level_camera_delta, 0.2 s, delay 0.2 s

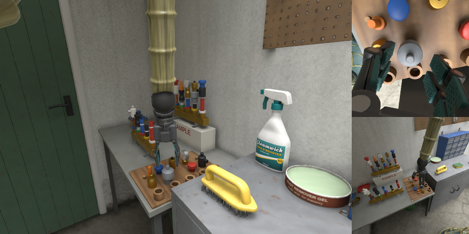R -47 346 614, 0 100 0, 100 0 2, 58. Camera 449, -1 28 96, 100 4 0

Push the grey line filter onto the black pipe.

R500537501
